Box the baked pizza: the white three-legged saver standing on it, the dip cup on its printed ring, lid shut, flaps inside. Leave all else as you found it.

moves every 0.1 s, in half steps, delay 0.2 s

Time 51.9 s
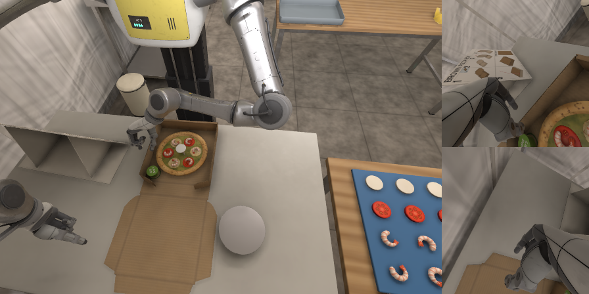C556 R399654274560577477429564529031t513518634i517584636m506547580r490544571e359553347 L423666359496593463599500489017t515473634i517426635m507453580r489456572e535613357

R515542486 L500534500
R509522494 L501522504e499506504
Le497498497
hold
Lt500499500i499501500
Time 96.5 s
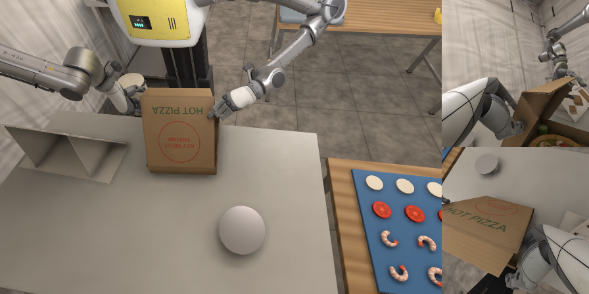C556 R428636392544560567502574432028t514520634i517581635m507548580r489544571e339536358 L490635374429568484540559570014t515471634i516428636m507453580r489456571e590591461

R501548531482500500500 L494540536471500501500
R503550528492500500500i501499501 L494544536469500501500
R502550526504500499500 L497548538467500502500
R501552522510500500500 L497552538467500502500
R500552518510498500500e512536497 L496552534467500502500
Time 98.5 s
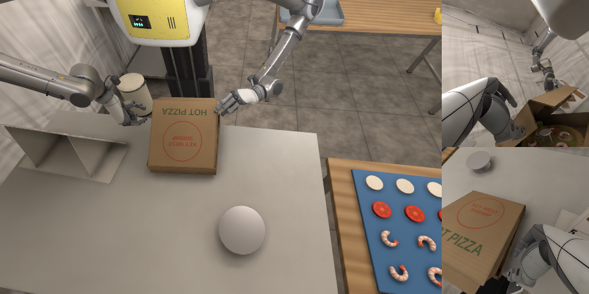C556 R419651388542566562502568427012t515531634i517570636m507548580r489544571e342539356 L495650391424557470537576553026t514479635i517419636m507453580r489456571e580595479

R569514409504486516500t500508498i501490497m500499498r500500498 L487484524535506508500
R570514415508486515500t500501500i499500500m500499500r500500501 L483482525537506508500
R573514417510486514500i499500500r500500501 L483482523537506508500
R578514415508486515500t500505499i501496499m500500499r500500499 L487484524537506508500
R580514415506486515500t500500501i500502501m499500501r500500501 L489486523537506508500
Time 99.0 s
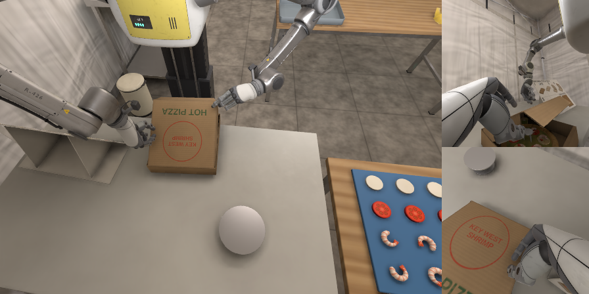C556 R434653365526567569500572430002t516536633i517562634m507547579r489544570e362537348 L493646397419558492535559572026t514479635i517419636m507453580r489456571e587586473

R579516417506486515500t500502500i500499500m499500500r500500499 L488486526537506508500
R576518422506486515500t499497501i499506501m500500502r500500501e607556491 L479484526537506508500
R568526441505490511500 L458488520530504505500
R559534461501494506500i499503501 L436490515521504503500
R548542484499498502500 L420494511513502501500
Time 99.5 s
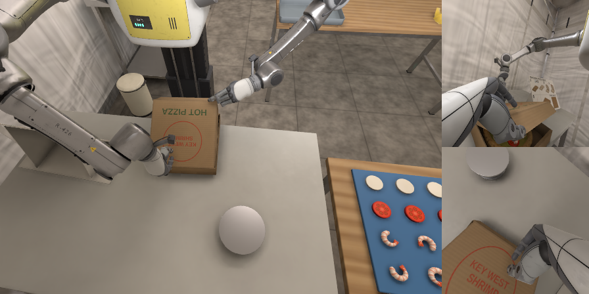C556 R454657343507564577499577436003t516536634i517564635m506547580r489544571e383553343 L489642404415551515536535586026t514479635i517419636m507453580r489456571e593578464

R536542497 L417496506
R519530504 L424498502
R507512502 L436498501
R499502502 L459500502
L482500500
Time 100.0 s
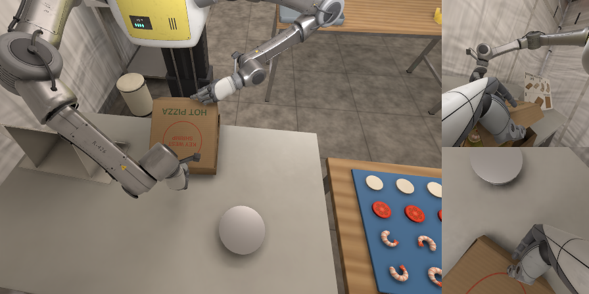C556 R465666337503563578499578437006t516535634i516567636m507547581r489544571e398565345 L471641406415548522537525589026t514479635i517419636m507453580r489456571e589593463

hold
hold
L499498502
hold
hold
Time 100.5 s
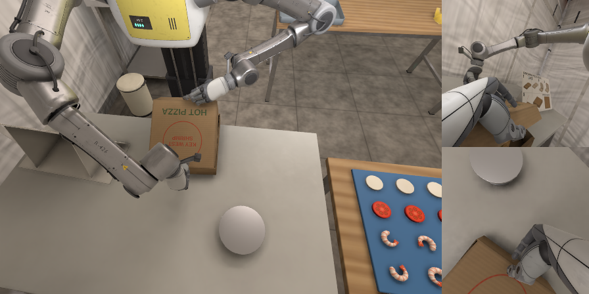C556 R466667337503563577498577437006t516535634i517567636m507547581r489544571e399565345 L466642406415548521537526589026t514479635i517419636m507453580r489456571e586599463

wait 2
R498510511492500502500 L502504489511502495500t500499500i499502500
R498522519486500501500 L503512479520504489500t500498500
R498522519488502501500 L504520483511502485500
R499514515 L501526496494500485500i500502500
R498506511496500501500 L497530513480498484500r500500501
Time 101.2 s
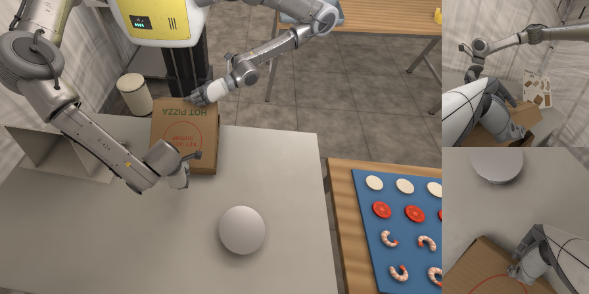C556 R465669339503567574498574433006t516535634i517567636m507547581r489544571e399564345 L466643404417549526539518590025t514478635i516420636m507453580r489457571e588599458

R498502511 L496532519472498484500
R498500509 L497534521469498483500
R498502509 L496534519470498485500t500498500i500502500
L496524511467500489500t501494499i501505499m500500499r500500499
L497512505464504494500t501490498i501510498m500500497r500500497
